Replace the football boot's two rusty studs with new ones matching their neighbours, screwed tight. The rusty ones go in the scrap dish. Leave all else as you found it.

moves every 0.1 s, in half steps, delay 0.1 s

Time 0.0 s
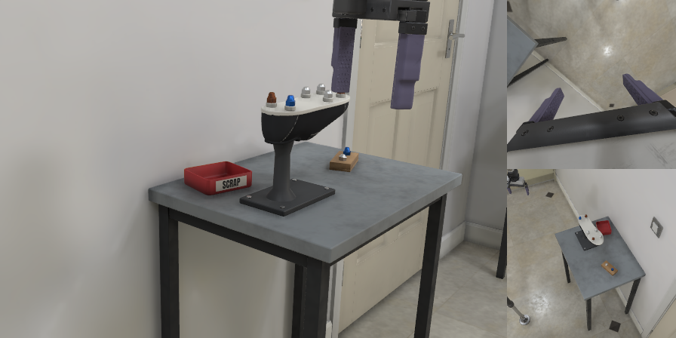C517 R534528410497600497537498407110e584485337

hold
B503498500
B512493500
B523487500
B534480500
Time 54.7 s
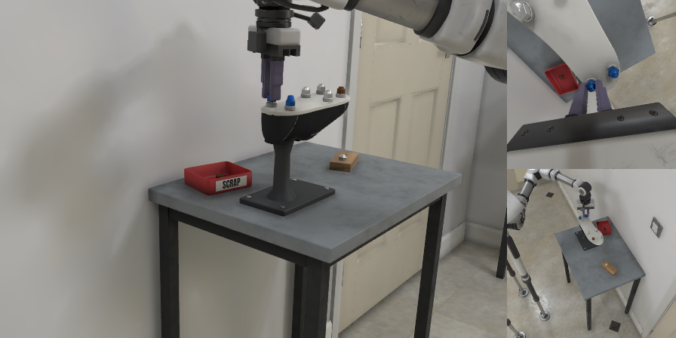C517 R512548526500600500541500409016e511491436

R502506501499606502500
R502506501499606502500
R502506501500606500500
R502506501500604500500
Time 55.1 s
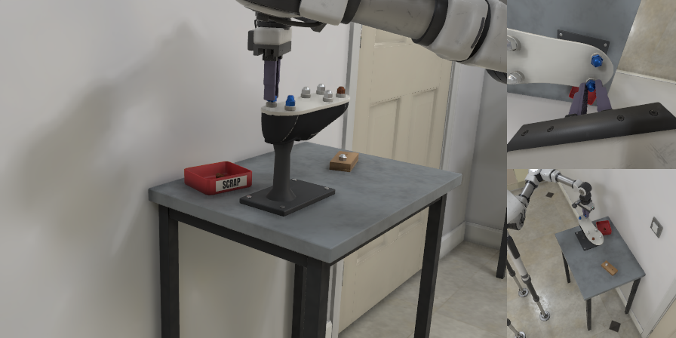C517 R512548527499600500465500406016e509496436

R502506501500604500500
R502506501500606500500
R502504501499606502500
R502504501499606502500
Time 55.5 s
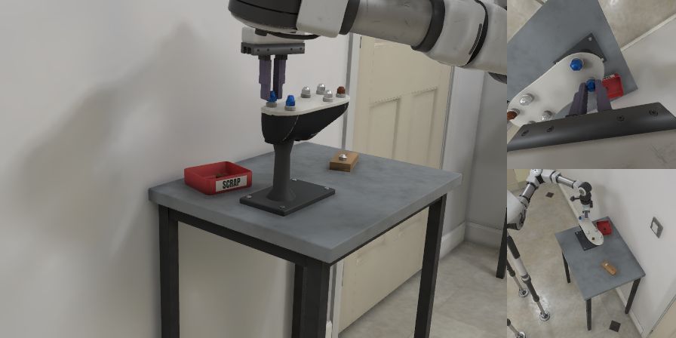C517 R512549527500600501409500458016e508500437

R502504499500606500500e496524505
R501504498500606500500
R501504498499606502500
R501504498499604502500e500500500
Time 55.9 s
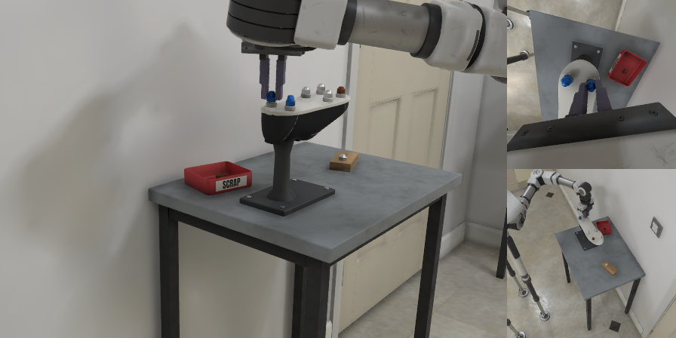C517 R513549527500600501406500535016e508504437

R501504498499604502500e502486499
R501504498499606502500
R501504498499606502500
R500504500498606501500
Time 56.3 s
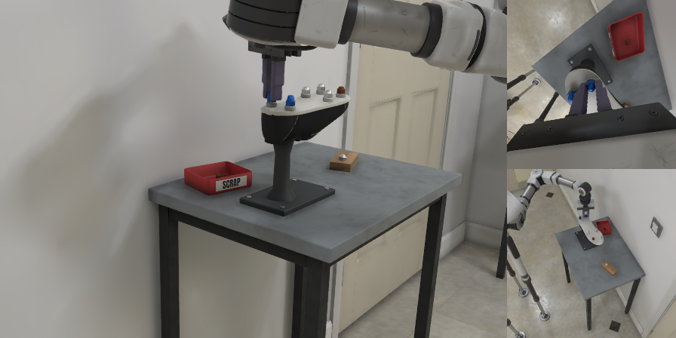C517 R513549527500600501458499591016e508504437

R500502500499606502500e499502502
R500502500499604502500e502482499
R498502499499604502500
R498502499500604500500
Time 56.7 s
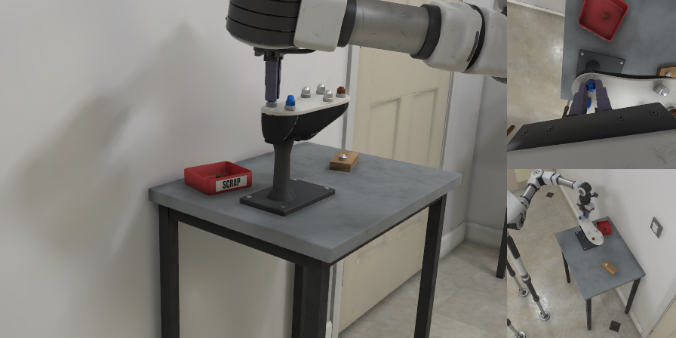C517 R513549526500600500534500594016e508504437

R498502499500604500500
R500502500499604502500
R500500500499598502500
R500496500499562502500
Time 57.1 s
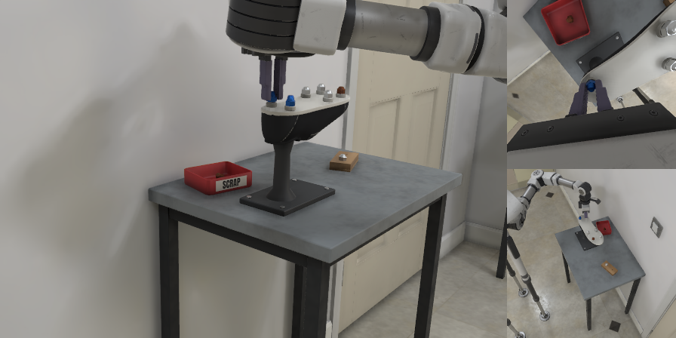C517 R513549526500600500590500543016e507506437

R500490500500522500500
R500488500
hold
hold
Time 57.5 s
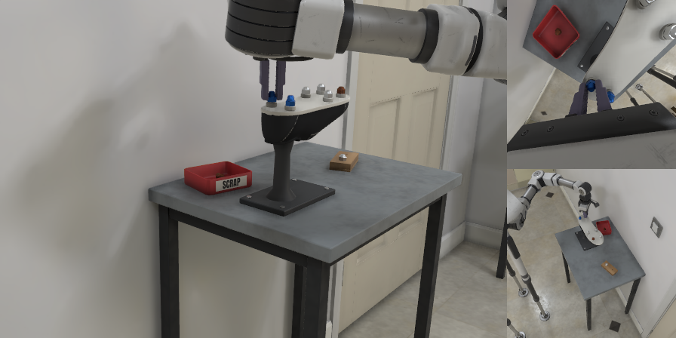C517 R513549526500600500599500517016e507507438

R501498498
hold
hold
hold
R500500500
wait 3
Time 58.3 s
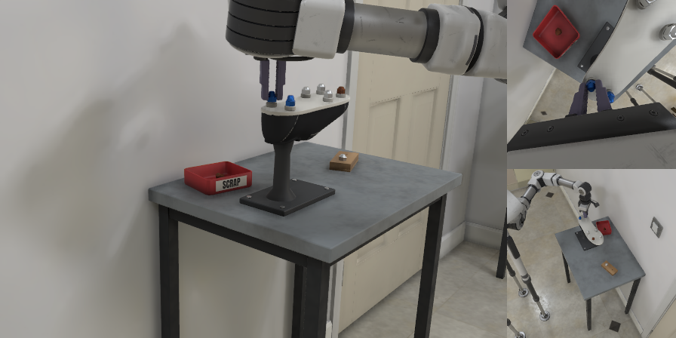C517 R513549526500600500599500517016e507507438

R500494500500500500510
R500490500500498500509
R500490500500496500500
R500490500502492501500
R500500500500474500500
R500504500500452500500
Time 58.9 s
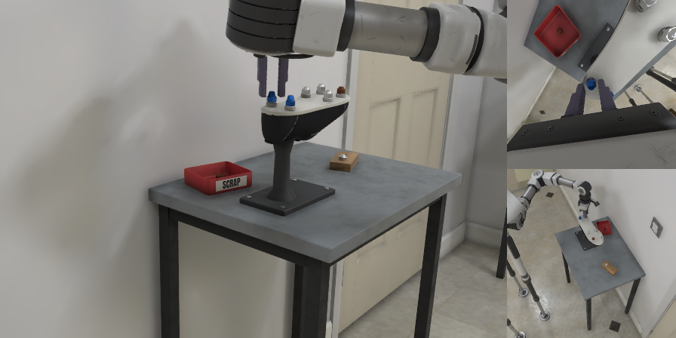C517 R513547526500600501598500520025e507506438

R500502500500424500500
R500500500501402498500
R500502500501392498500
R500502500499390498500
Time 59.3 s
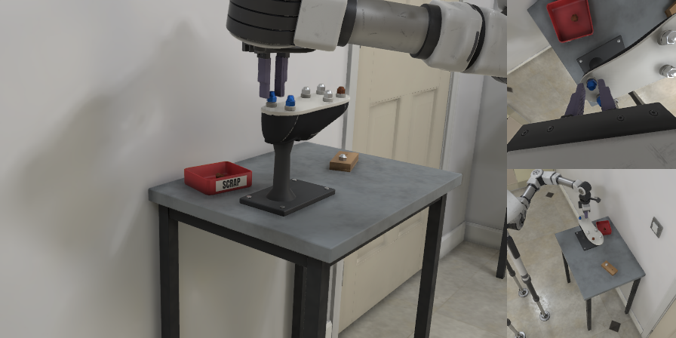C517 R513548526500600501574500567025e508504437

R500502500501388498500
R500502500500388500500
R500502500500390500500e503484497
R500500500501390498500
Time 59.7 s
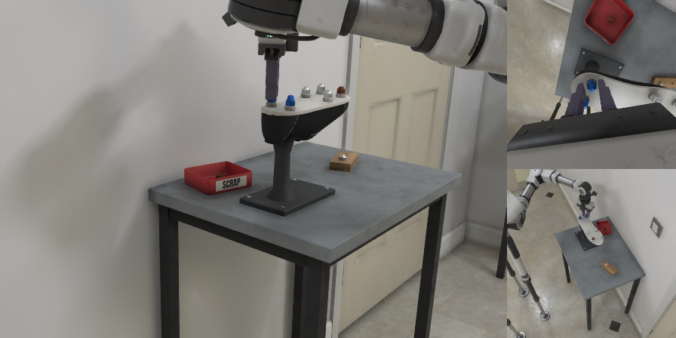C517 R512548526500600500510500599025e508499436

R500500500501388498500
R500502500501388498500
R500502500500388500500
R500500500500390500500
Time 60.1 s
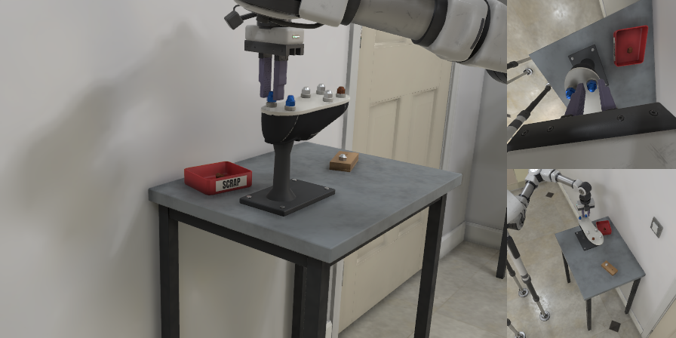C517 R513548526500600500433500575025e509495436

R500500500501390498500
R500502500501388498500
R500502500500388500500
R502502501500390500500e508476500
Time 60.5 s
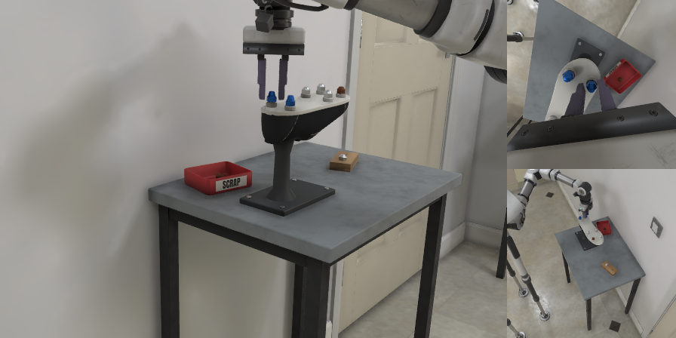C517 R512549526500600500400500490025e511489436

R500500500501390498500e498506499
R500500500501388498500e498506499
R500502500500388500500
R500502500500390500500e500500500
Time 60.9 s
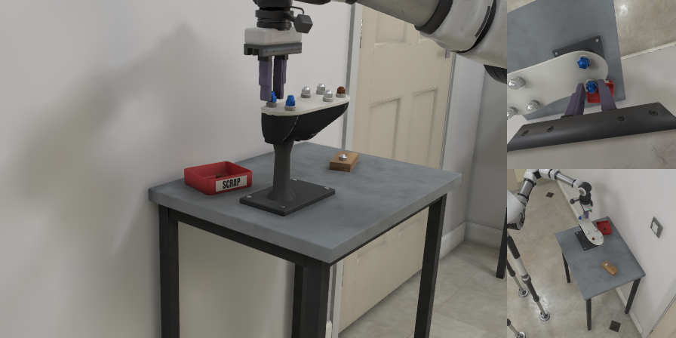C517 R512549526500600500440501420025e512487436

R500500500501390498500e496510499
R500502500501388498500e500500500
R500500500498388499500e498506501
R500500500500396500500
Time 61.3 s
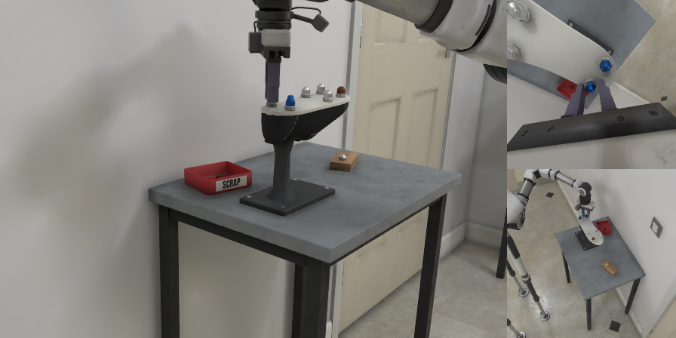C517 R512549526500600500520500402025e512486436

R500502500500436500500
R501500498500478500500
R500500500500496500500
R500500500
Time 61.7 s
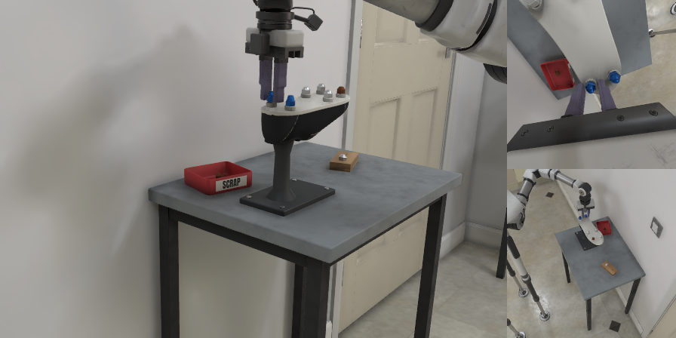C517 R513549526500600500564500423025e512485436

hold
R500500500500502500485
R500500500
hold
